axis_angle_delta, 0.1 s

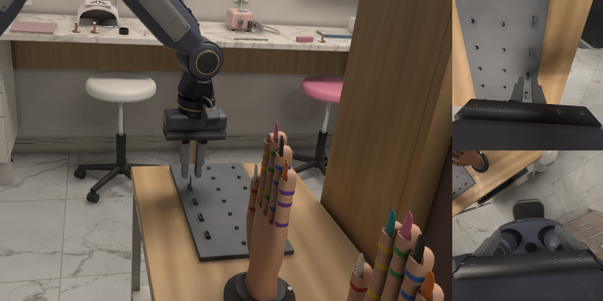R 287 -1 443, 0 0 -100, 0 -100 0, 110. L 370 525 51, 0 0 -100, -91 -41 0, 15. Camera 552 -333 493, -12 90 -41, 98 18 9

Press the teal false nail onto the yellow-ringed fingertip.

right position: 0.0 0.0 0.0; rotation: 0.72 -0.69 -0.01 0.1
left position: 0.0 0.0 -0.5; rotation: 0.39 -0.87 0.31 0.1
